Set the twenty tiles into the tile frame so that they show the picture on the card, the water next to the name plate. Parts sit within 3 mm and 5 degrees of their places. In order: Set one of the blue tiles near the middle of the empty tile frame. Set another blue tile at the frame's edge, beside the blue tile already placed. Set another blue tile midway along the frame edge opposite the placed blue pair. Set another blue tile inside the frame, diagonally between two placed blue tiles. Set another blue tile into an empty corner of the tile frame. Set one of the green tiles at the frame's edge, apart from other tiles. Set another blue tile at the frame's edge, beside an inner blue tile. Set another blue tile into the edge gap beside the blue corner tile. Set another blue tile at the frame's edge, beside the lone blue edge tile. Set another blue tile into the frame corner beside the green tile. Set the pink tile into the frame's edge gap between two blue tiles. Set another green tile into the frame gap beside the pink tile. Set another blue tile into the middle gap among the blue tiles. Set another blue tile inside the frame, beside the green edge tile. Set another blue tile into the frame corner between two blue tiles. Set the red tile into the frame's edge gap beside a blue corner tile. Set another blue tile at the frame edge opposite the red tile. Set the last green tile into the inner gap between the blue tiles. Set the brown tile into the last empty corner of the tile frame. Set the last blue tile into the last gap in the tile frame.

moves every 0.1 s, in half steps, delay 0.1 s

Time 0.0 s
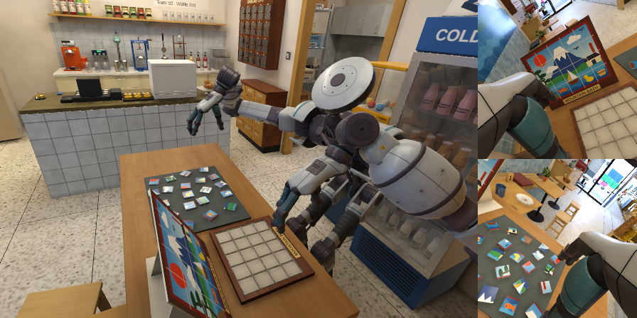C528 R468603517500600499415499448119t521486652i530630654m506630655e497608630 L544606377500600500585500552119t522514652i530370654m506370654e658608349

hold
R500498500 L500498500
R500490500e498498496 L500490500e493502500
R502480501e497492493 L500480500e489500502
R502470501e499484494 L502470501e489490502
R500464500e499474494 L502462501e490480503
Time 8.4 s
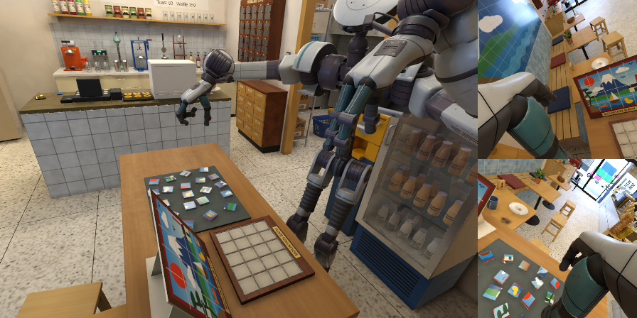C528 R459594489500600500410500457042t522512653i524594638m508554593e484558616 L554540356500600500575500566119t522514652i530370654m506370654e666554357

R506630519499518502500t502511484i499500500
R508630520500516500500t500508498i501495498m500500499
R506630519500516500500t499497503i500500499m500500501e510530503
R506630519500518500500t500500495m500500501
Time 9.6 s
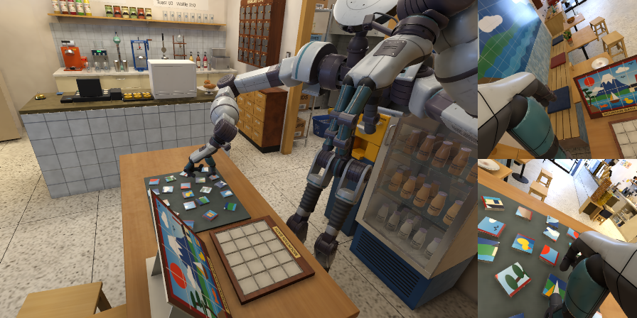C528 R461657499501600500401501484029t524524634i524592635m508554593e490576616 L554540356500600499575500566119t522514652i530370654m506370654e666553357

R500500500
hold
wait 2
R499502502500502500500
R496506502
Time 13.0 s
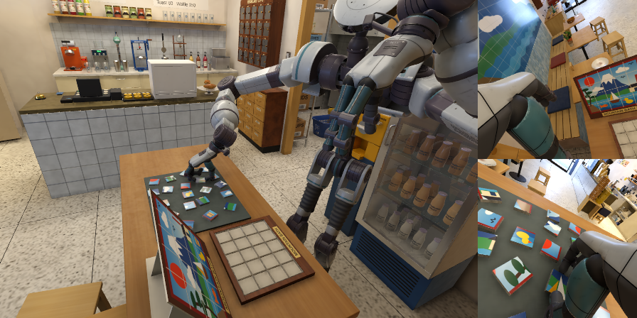C528 R460663500500600500401500486022t524528633i525587635m508554590e490578615 L554540356500600500575500566119t522514652i530370654m506370654e666553357

Rm500500496
R500492500t501513496i502487495m500500496
R500482500i502487495m500500496
R503478492m501500496
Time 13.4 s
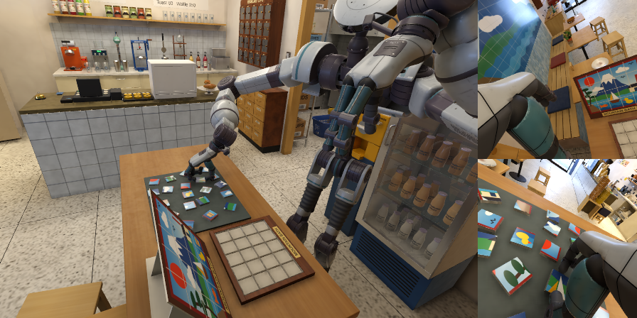C528 R460660499500600500401500486022t524528634i525587635m508554586e490578616 L554540356500600500575500566119t522514652i530370654m506370654e666553357

R511480481
R525482461500498500500m500500496
R539480442500494500500
R553482418502492501500m500500497
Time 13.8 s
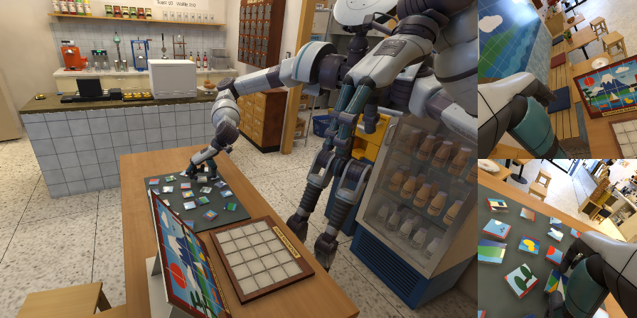C528 R465657492500600499401500484022t525528634i525587635m509554582e489581610 L554540356500600499575500566119t522514652i530370654m506370654e666553357

R566488397502492501500
R572494387500492500500m500501498
R574496385500492500500
R574498388500490500500
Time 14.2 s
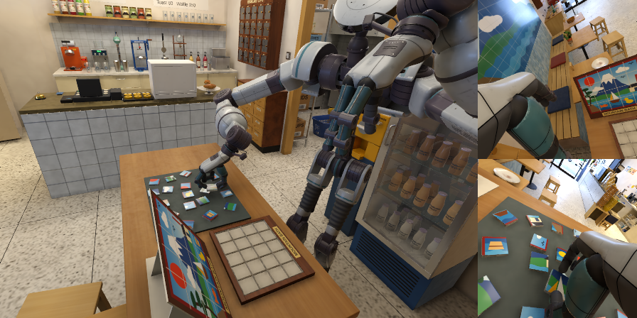C528 R480655469500600499402500479022t525528634i525587635m509555579e486596589 L554540356500600499575500566119t522514652i530370654m506370654e666553357

R574498388500490500500e495546379
R572496387500492500500e480508368
R572496387500492500500e466468358
R572496387500490500500e460442352
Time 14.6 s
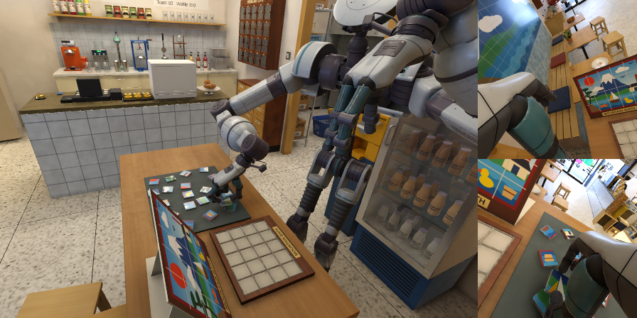C528 R498654441499600499404499471023t525528634i525587635m509555579e482598560 L554539356500600499575500566119t522514652i530370654m506370654e666553357

R573500390500490500500e468432348
R573498390500490500500e480424344
R571496389500490500500e500436351
R571502393501492498500e518460363
